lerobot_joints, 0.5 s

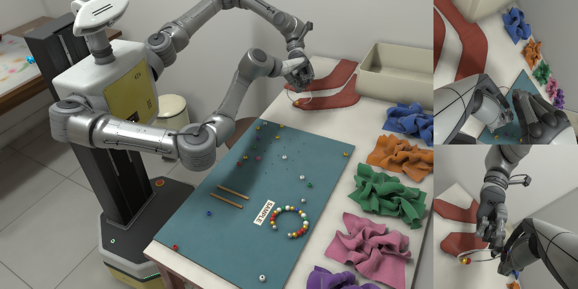R joints 84 8 -67 90 26 -61 43, 639 301 139, 51 15 -85, 42 82 40, 0, tips 18 40 122, 19 63 123, 7 48 67, -11 47 60. L joints 84 95 -85 110 143 -41 80, 603 308 139, 1 -98 -17, -58 -14 80, 1, tips 17 -38 134, 17 -63 135, 7 -49 68, -11 -47 60. Torso joints 513. Camera 888 -717 786, -41 64 -65, 89 45 -11
{"right_j1.pos": 84.4, "right_j2.pos": 8.4, "right_j3.pos": -67.2, "right_j4.pos": 90.3, "right_j5.pos": 26.2, "right_j6.pos": -61.1, "right_j7.pos": 42.6, "right_grip.pos": 0, "right_thumb_x.pos": 17.9, "right_thumb_y.pos": 40.0, "right_thumb_z.pos": 122.4, "right_index_x.pos": 18.7, "right_index_y.pos": 63.2, "right_index_z.pos": 123.5, "right_middle_x.pos": 7.0, "right_middle_y.pos": 48.2, "right_middle_z.pos": 67.4, "right_ring_x.pos": -10.7, "right_ring_y.pos": 46.8, "right_ring_z.pos": 60.3, "left_j1.pos": 84.1, "left_j2.pos": 94.8, "left_j3.pos": -84.5, "left_j4.pos": 109.6, "left_j5.pos": 142.7, "left_j6.pos": -41.1, "left_j7.pos": 79.7, "left_grip.pos": 1, "left_thumb_x.pos": 16.5, "left_thumb_y.pos": -38.3, "left_thumb_z.pos": 134.0, "left_index_x.pos": 17.1, "left_index_y.pos": -62.7, "left_index_z.pos": 135.0, "left_middle_x.pos": 7.1, "left_middle_y.pos": -49.1, "left_middle_z.pos": 67.5, "left_ring_x.pos": -11.1, "left_ring_y.pos": -46.9, "left_ring_z.pos": 60.4, "t1.pos": 512.6}

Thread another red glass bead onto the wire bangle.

{"right_j1.pos": 82.9, "right_j2.pos": 8.6, "right_j3.pos": -67.1, "right_j4.pos": 89.5, "right_j5.pos": 25.9, "right_j6.pos": -58.3, "right_j7.pos": 42.1, "right_grip.pos": 0, "right_thumb_x.pos": 17.8, "right_thumb_y.pos": 47.4, "right_thumb_z.pos": 119.3, "right_index_x.pos": 19.9, "right_index_y.pos": 56.4, "right_index_z.pos": 120.5, "right_middle_x.pos": 7.0, "right_middle_y.pos": 48.3, "right_middle_z.pos": 67.3, "right_ring_x.pos": -10.7, "right_ring_y.pos": 46.8, "right_ring_z.pos": 60.3, "left_j1.pos": 84.1, "left_j2.pos": 94.8, "left_j3.pos": -84.5, "left_j4.pos": 109.6, "left_j5.pos": 142.7, "left_j6.pos": -41.1, "left_j7.pos": 79.6, "left_grip.pos": 0, "left_thumb_x.pos": 23.6, "left_thumb_y.pos": -53.8, "left_thumb_z.pos": 128.8, "left_index_x.pos": 20.0, "left_index_y.pos": -46.2, "left_index_z.pos": 128.4, "left_middle_x.pos": 7.0, "left_middle_y.pos": -49.2, "left_middle_z.pos": 67.5, "left_ring_x.pos": -11.1, "left_ring_y.pos": -47.0, "left_ring_z.pos": 60.4, "t1.pos": 512.7}
